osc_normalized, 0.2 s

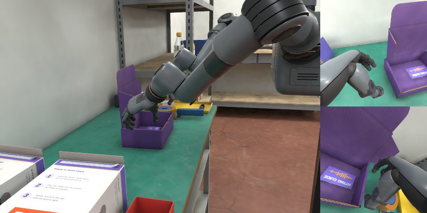R 577 -113 878, 1 0 -100, 99 -16 1, 42, tips 17 6 119, 27 86 121, 6 43 75, -13 40 66. L 539 208 901, 6 -51 -86, -98 -17 4, 60, tips 17 -9 124, 27 -85 125, 6 -85 125, -16 -85 121. Base. Camera 208 1071 1199, 29 -92 -27, -96 -29 -3

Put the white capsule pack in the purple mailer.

[-0.010, -0.288, 0.009, -0.003, 0.001, -0.181, 0.11, 0.000, 0.000, 0.000, 0.000, 0.000, 0.000, 0.000, 0.000, 0.000, 0.000, 0.000, 0.000, 0.000, 0.000, 0.000, 0.000, 0.000, 0.000, -0.24, 0.000, 0.000, 0.000, 0.000, 0.000, 0.000, 0.000, 0.000, 0.000, 0.000, 0.000, 0.000, 0.000, 0.000, 0.000]
